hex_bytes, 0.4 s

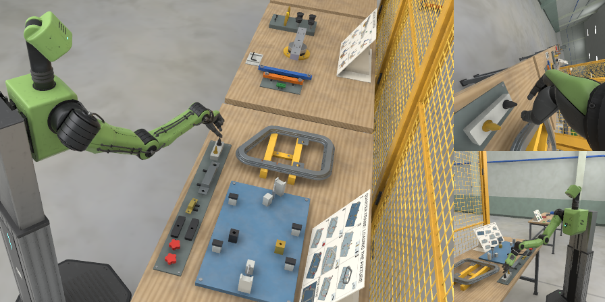R 81 1324 1738, 57 82 1, -1 0 100, 17, tips 15 25 124, 15 69 126, 6 44 74, -10 40 66. Base. Camera 1403, 5 63 77, 100 -8 0

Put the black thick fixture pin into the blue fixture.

83E7F98577F77F57FDD39800800800800800800800800800800800800800800800
